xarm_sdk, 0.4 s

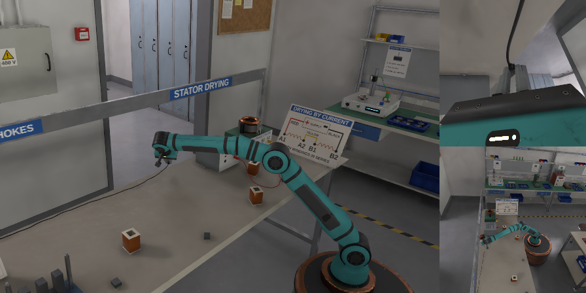R 907 535 64, 46 -43 -78, 69 73 0, 12. Base. Camera -643 1427 949, 72 -57 -40, -60 -80 6
arm.set_servo_cartesian([907.2, 535.1, 64.1, 179.6, 39.1, 136.5])
arm.set_gripper_position(91)
base.move(0.0, 0.0, 0.0)

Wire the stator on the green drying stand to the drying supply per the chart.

arm.set_servo_cartesian([823.4, 465.4, 81.0, 179.7, 39.3, 144.1])
arm.set_gripper_position(6)
base.move(0.1, 0.0, 0.0)
